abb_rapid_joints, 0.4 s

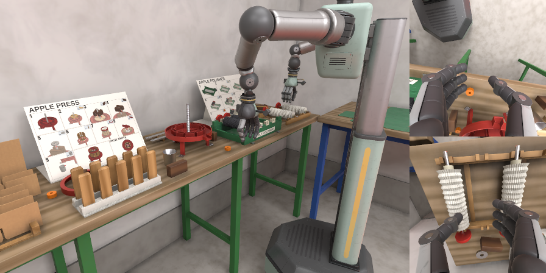R joints 93 100 -113 117 -71 -7 36, 302 -504 110, 1 5 -100, 36 93 5, 56, tips 0 -38 145, 23 36 146, 0 36 146, -23 36 146. L joints 98 60 -125 130 -66 -14 53, 355 283 103, 0 0 -100, 23 97 0, 40, tips 0 30 145, 23 -28 146, 0 -28 147, -23 -28 146. Torso joints 828. Base. Camera 41 1343 499, 41 -85 -34, -90 -43 -1
T_ROB_R: MoveAbsJ [93.3,100.4,-113.1,117.0,-71.0,-6.7,36.4], vmax, fine, tool0;
T_ROB_R: g_MoveTo 56.5;
T_ROB_R: Set_thumb [0.0,-37.9,144.7];
T_ROB_R: Set_index [23.0,35.7,146.2];
T_ROB_R: Set_middle [0.0,36.3,146.5];
T_ROB_R: Set_ring [-23.0,36.3,146.4];
T_ROB_L: MoveAbsJ [97.8,59.8,-124.7,130.3,-65.7,-14.5,52.8], vmax, fine, tool0;
T_ROB_L: g_MoveTo 40.3;
T_ROB_L: Set_thumb [0.0,29.6,145.1];
T_ROB_L: Set_index [23.0,-28.0,146.3];
T_ROB_L: Set_middle [0.0,-28.4,147.1];
T_ROB_L: Set_ring [-23.0,-27.6,146.4];
Set_torso [828.4];
Set_base [0.0,0.0,0.0];

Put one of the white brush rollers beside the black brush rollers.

T_ROB_R: MoveAbsJ [94.1,103.2,-115.1,111.2,-70.6,-8.1,28.5], vmax, fine, tool0;
T_ROB_R: Set_thumb [0.0,-38.1,144.7];
T_ROB_R: Set_index [23.0,36.0,146.2];
T_ROB_R: Set_middle [0.0,36.1,146.5];
T_ROB_R: Set_ring [-23.0,36.1,146.5];
T_ROB_L: MoveAbsJ [97.6,59.7,-124.8,130.1,-65.5,-14.7,52.6], vmax, fine, tool0;
T_ROB_L: g_MoveTo 40.6;
T_ROB_L: Set_thumb [0.0,30.2,145.0];
T_ROB_L: Set_index [23.0,-27.5,147.1];
T_ROB_L: Set_middle [0.0,-28.5,147.0];
T_ROB_L: Set_ring [-23.0,-28.0,146.5];
Set_torso [830.3];
